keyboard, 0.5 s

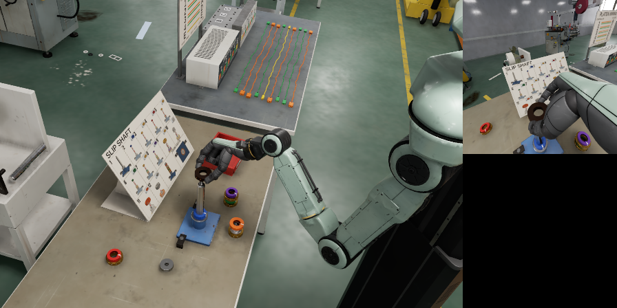R -11 904 935, -56 77 -30, -47 0 88, 30, tips 19 23 149, 20 89 150, 8 53 76, -14 51 68. Base. Camera 1967, 5 66 75, 100 -8 0

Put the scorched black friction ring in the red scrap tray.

> d21 f14 w102 i1 e9 l5 x15
